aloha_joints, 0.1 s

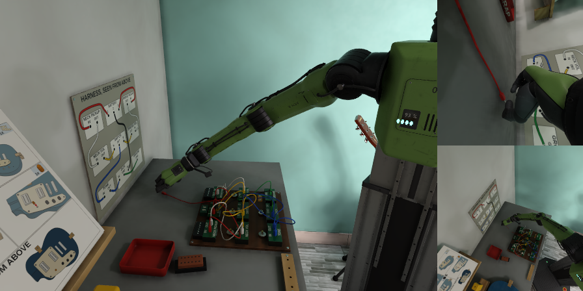R joints -20 59 39 23 21, 283 -760 820, 20 -64 -74, 98 19 11, 11, tips 17 28 106, 18 66 108, 6 43 74, -10 40 66. Torso joints 763. Base. Camera 804 100 1412, -65 -66 -38, -71 71 -2
[-0.354, 1.034, 0.687, 0.402, 0.361, 0.11, 0.017, 0.028, 0.106, 0.018, 0.066, 0.108, 0.006, 0.043, 0.074, -0.010, 0.040, 0.066, 0.763, 0.000, 0.000, 0.000]

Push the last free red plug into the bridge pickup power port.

[-0.273, 0.980, 0.615, 0.418, 0.260, 0.11, 0.017, 0.028, 0.106, 0.017, 0.065, 0.108, 0.006, 0.043, 0.074, -0.010, 0.040, 0.066, 0.763, 0.000, 0.000, 0.000]
